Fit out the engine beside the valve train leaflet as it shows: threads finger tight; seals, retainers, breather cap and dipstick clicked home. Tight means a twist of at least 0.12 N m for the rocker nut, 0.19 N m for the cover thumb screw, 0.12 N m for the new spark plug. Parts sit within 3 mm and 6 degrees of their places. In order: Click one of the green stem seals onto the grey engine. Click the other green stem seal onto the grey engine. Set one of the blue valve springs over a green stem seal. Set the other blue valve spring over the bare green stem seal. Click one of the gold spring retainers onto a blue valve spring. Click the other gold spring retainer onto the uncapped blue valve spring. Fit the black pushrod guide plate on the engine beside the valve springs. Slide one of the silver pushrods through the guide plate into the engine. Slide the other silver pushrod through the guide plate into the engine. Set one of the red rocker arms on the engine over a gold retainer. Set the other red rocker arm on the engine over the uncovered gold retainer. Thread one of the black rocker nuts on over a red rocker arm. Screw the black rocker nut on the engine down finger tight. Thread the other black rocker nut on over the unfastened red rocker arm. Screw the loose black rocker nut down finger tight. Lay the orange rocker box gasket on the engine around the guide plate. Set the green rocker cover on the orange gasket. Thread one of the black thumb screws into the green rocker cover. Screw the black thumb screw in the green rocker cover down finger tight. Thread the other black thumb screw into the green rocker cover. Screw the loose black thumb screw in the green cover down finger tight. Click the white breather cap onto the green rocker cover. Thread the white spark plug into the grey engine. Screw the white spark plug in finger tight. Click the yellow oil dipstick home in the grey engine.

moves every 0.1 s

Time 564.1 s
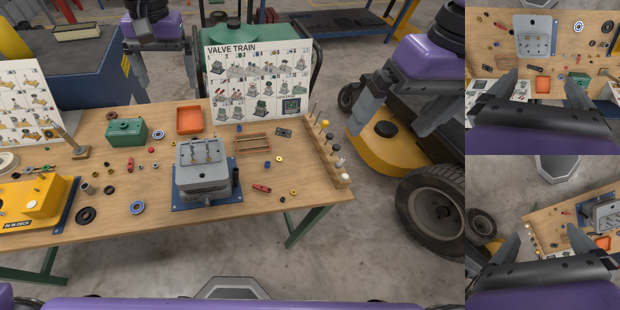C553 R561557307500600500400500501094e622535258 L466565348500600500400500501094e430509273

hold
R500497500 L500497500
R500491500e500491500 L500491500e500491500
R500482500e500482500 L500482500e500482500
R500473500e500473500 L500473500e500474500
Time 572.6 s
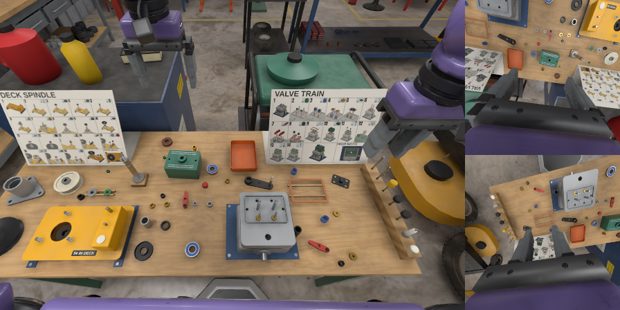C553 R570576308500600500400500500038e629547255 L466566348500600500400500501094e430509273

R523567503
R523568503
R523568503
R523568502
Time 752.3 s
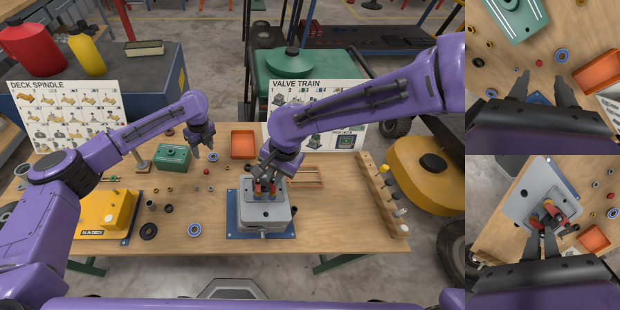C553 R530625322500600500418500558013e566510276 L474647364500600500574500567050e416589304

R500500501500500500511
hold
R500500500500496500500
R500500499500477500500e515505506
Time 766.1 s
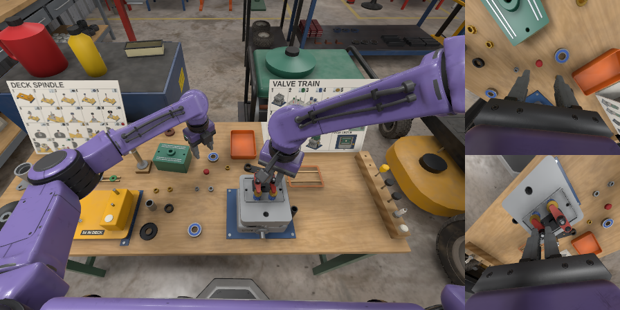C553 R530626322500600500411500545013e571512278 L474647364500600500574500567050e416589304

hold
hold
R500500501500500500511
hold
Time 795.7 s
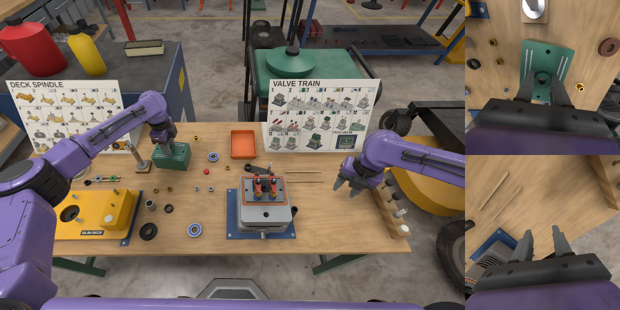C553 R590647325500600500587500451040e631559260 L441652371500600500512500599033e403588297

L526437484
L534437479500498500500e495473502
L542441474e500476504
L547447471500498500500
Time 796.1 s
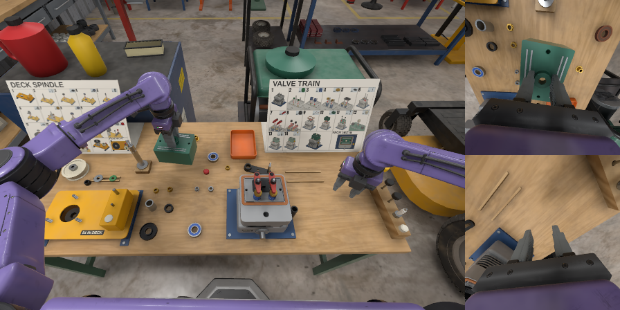C553 R590647325500600500587500451040e631559260 L451633365500600500511500599033e401580298

L552451469500498500500
L555455467500498500500
L557457466500498500500e518476511
L557459465499497500500
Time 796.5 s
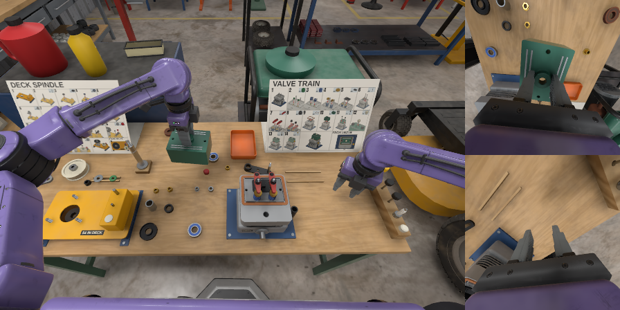C553 R590647325500600500587500451040e631559260 L468620356500600500508500600033e404573300

L558460465
L559462464500497500500
L559465463500497500500e532472511
L560466463500497500500e535474510
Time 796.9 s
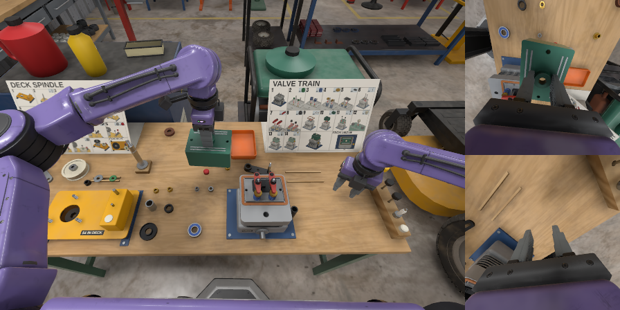C553 R590647325500600500587500451040e631559260 L486608345500600500505500600033e412564304

L561469462500497500500e539475509
L562470463e542474507
L562474462500497499500e545474505
L562477462e547476503
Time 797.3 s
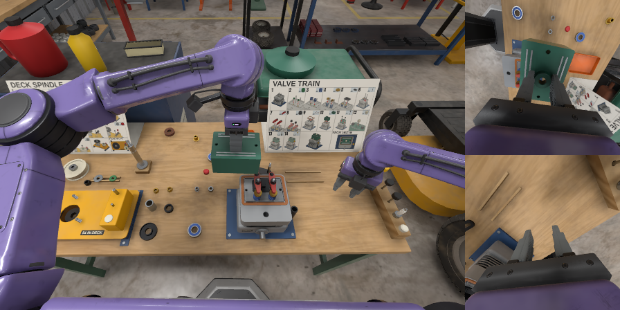C553 R590647325500600500587500451040e630559260 L505599334500600500502500600033e425556307

Re501503499 L559485463500497499500e547481501
L555494466e545488500
L542507474500498500500e535499501
L529516482e524506502
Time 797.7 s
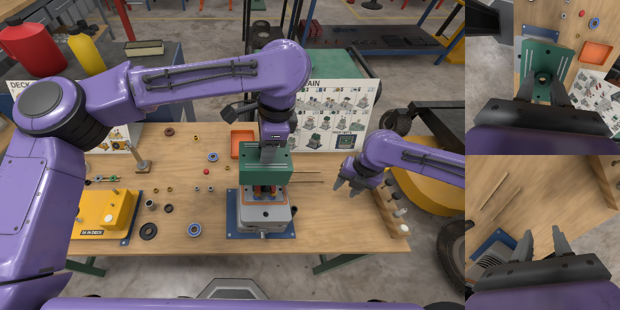C553 R590647326500600500587500451040e630559260 L522598324500600500499500600033e439551307

L515519491
L506517496
L501511498
L499506499
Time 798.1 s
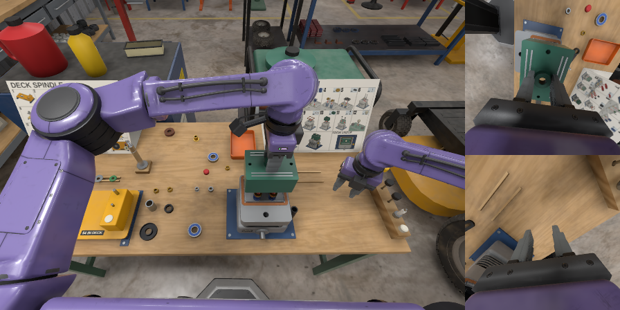C553 R590647325500600500587500451040e631559260 L525604322500600500499500600033e442554308

hold
hold
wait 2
L500500501
L500503501
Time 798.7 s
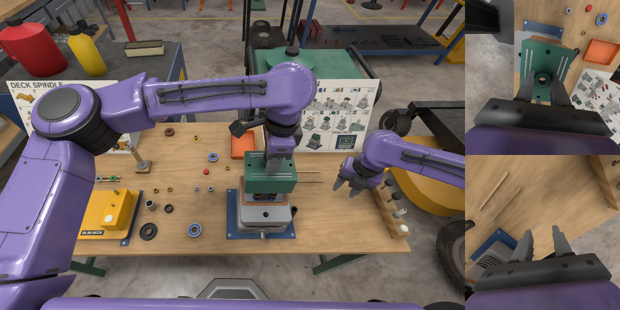C553 R590647325500600500587500451040e631559260 L524604322500600500499500600033e442555308

L500510500
L500517500
L500525500
L500530500e498519503
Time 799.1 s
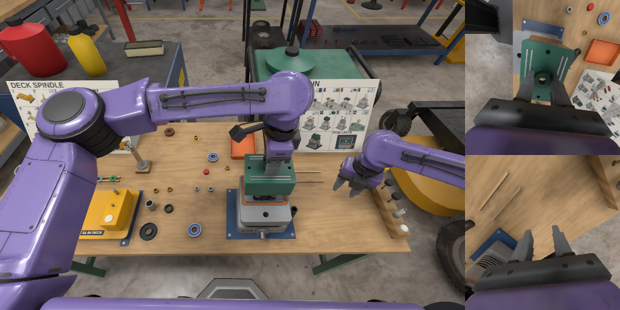C553 R590647325500600500587500451040e631559260 L524609322500600500499500600033e442557308

L499532499e498521503
L499529499e499520503
L499522499
L500514499
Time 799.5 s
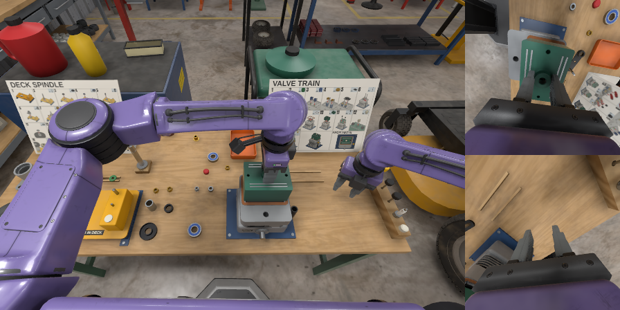C553 R590647325500600500587500451040e631559260 L524619322500600500499500600033e441563309

L500508499
L500504500
L500502500
hold
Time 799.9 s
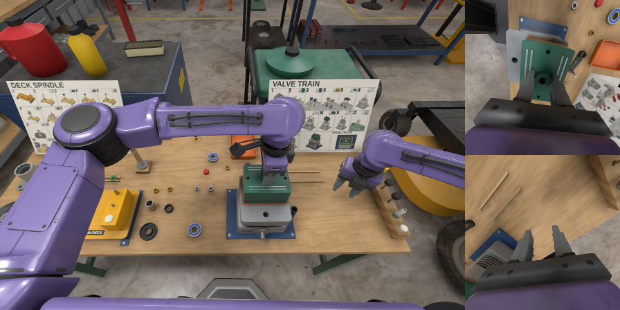C553 R590647326500600500587500451040e631559260 L524621322500600500499500600033e442564310

hold
L500501500500500500513
hold
hold
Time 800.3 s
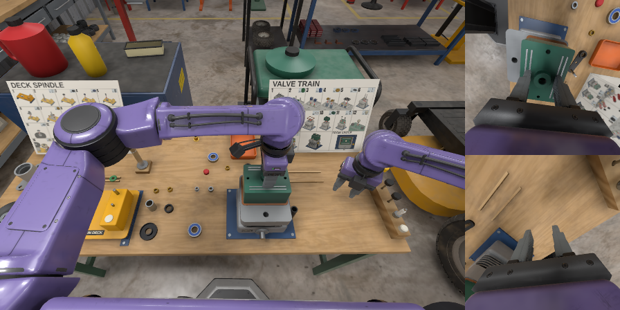C553 R590647326500600500587500451040e631559260 L524621322500600500499500600046e441565310

hold
R501499500 L499499500
R509498500500498500500 L499491500
R520496500500496500500 L498482500
R538493500500494500500 L491477502
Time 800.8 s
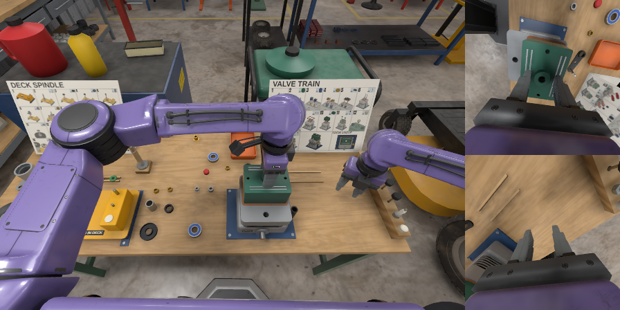C553 R593647326500600500588500453040e631560258 L524619322500600500499500600046e442563309

R553490499500492500500 L482478504500500500534e482488498
R564488500500491500500 L467486508e468496498
R568487499500489500500 L453495512e456503497
R571487500500489500500 L441506515e446508494
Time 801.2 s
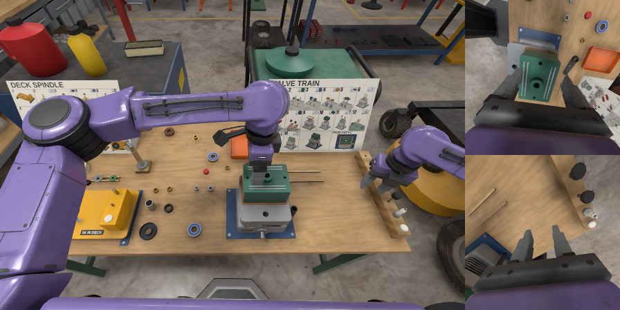C553 R612643326499600500593501462040e634567248 L514614325500600500499500600080e433561309

R571487500500489499500 L435514517e443512491
R567492499499490499500 L433521517e441517487
R560499499499491499500 L433524517e444519484
R546510499499493499500 L434528516e447521481
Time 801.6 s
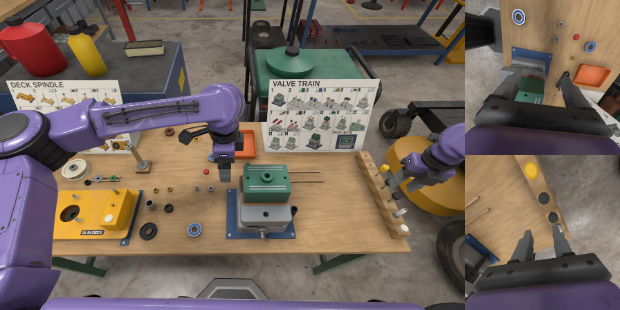C553 R633641326500600500596500473040e635572243 L493620330501600500499500600080e415565306

R530518500 L435531516e450524479
R516520500500497499500e500496504 L436534515e454524476
R507517500e500498504 L437535515e458523474
R503512500 L439537515e463522474
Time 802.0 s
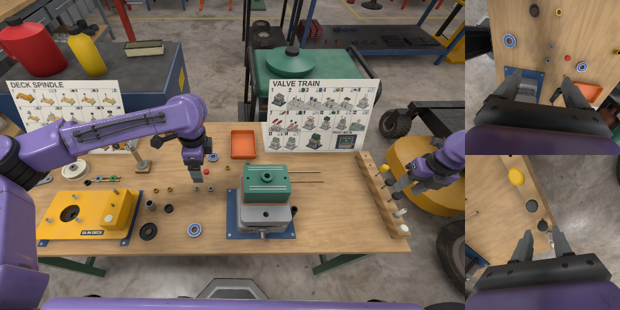C553 R638646326500600500597500476040e635571244 L474630335501600500499500600080e400573298

R501507500 L440538515e466520473
L442539514e471520474
L446538513
L455531511
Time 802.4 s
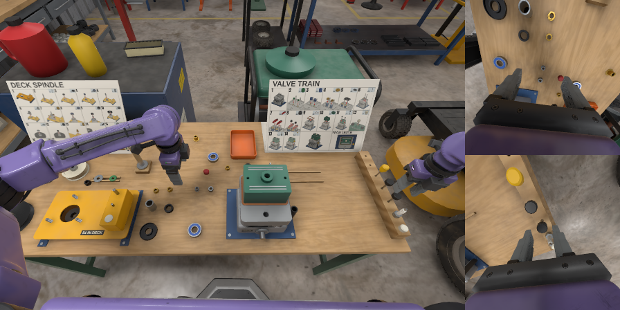C553 R639648326500600500597500476040e635571245 L456642340500600499499501600080e390579290

L466523508
L480514505
hold
hold
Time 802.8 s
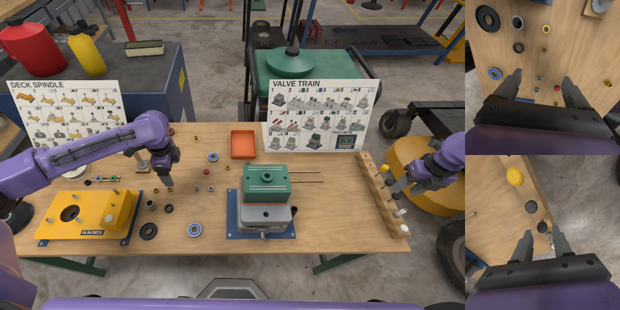C553 R639648326500600500597500476040e635571245 L449647341500600500499500600080e387581286

hold
hold
R499508499
R499516498
R499522498
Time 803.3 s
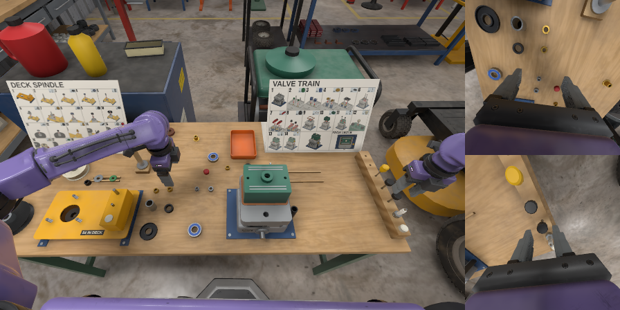C553 R638650326500600500597500476040e635571245 L449647341500600500499500600080e387581286

R500523499
R500519499
R500513500
R500507500
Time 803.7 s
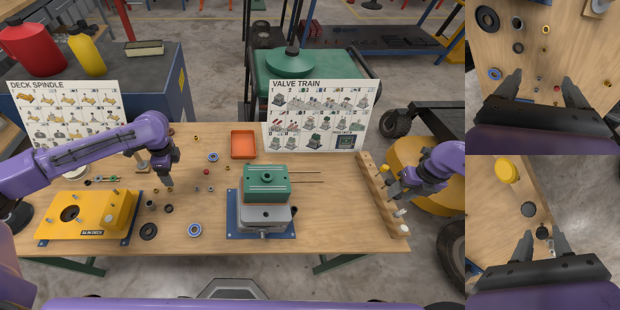C553 R638656325500600500597500476040e635569248 L449647341500600500499500600080e387581286

hold
hold
R500500499500500500460
hold
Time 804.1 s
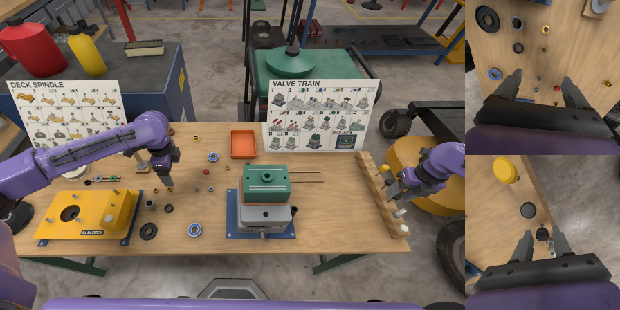C553 R638657325500600500597500476028e635569248 L449647341500600500499500600080e387581286

hold
hold
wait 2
R500489500
R500478500
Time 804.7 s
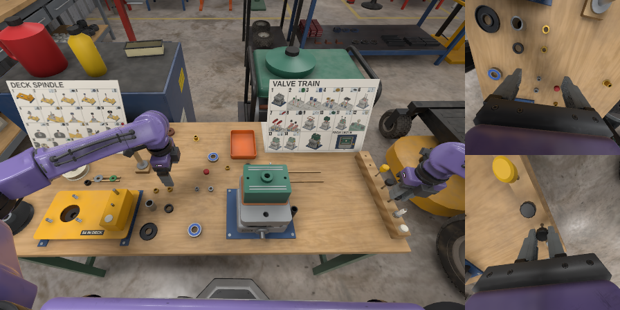C553 R638656325500600500597500476023e635570248 L449647341500600500499500600080e387581286

R500464500
R498455500500499500500
R491452500500493500500
R481453500500487500500
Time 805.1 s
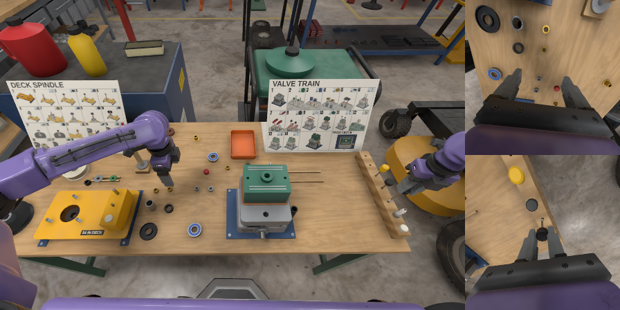C553 R638644326500600501597500477023e635573243 L449647341500600500499500600080e387581286

R466455499499481500500
R453456499499477500500
R442458498499475500500
R436460498499474500500
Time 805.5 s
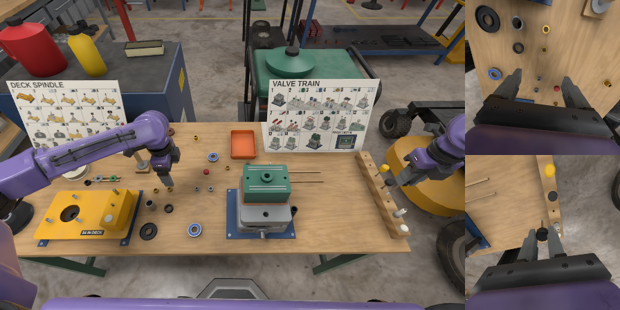C553 R626630325501600501600499499023e635573242 L449647341500600500499500600080e387581286

R434463498499473500500
R434465498499473501500
R435468498499473501500
R437470497500474501500
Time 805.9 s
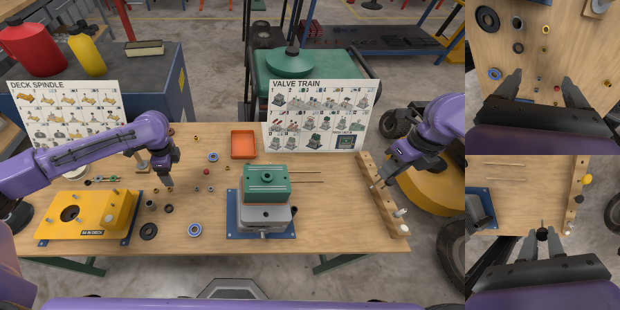C553 R606619325501600500596499527023e635566246 L449647341500600500499500600080e387581286

R439472498500474501500
R442474498500474501500
R444477498499473501500
R445478498499473501500e486469525
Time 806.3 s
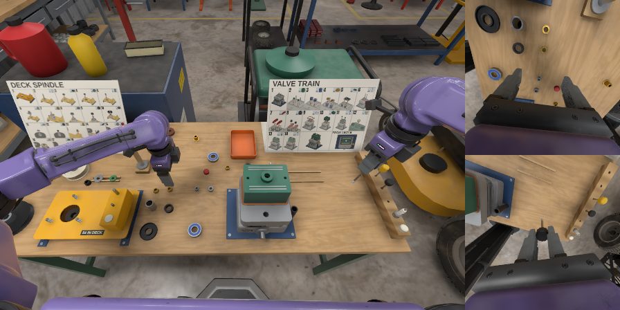C553 R588610324501600500585499553023e632556253 L449647341500600500499500600080e387581286

R446480498499473501500e485473526
R446480498500474501500e483474526
R447481498500474501500
R446482498500474501500
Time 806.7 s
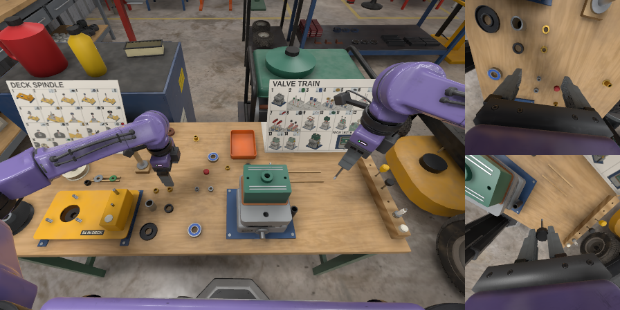C553 R571604324500600500567500574023e627547261 L449647341500600500499500600080e387581286

R445483498500473500500
R443483498499474501500
R441483498499473501500
R439483498500474501500
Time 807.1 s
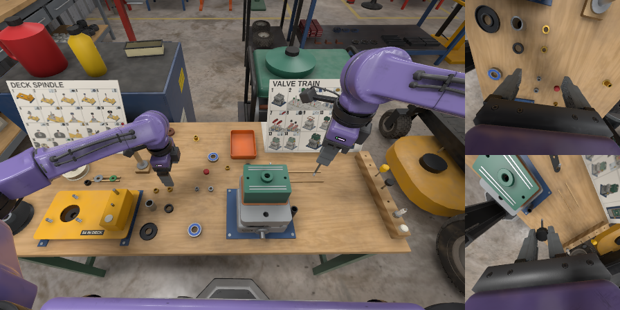C553 R554598323501600500543500590023e619538270 L449647341500600500499500600080e387581286

R436484498500474501500
R434485497500474501500e461487535
R432487498500473501500e460500541
R432490497499473501500e461513545
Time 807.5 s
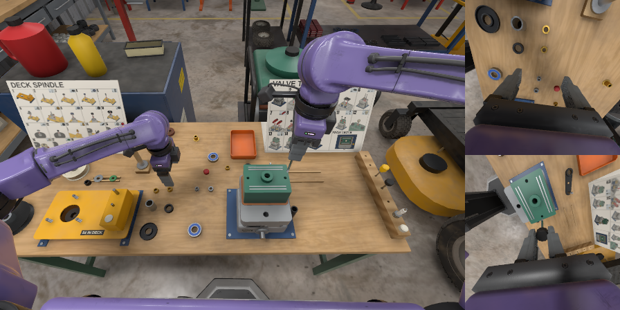C553 R535593323501600500517499599023e607533280 L449647341500600500499500600080e387581286

R435496498499473501500e461522546
R441503498499474501500e462528544
R453512498500477501500e470532537
R467519498500481501500e479534529
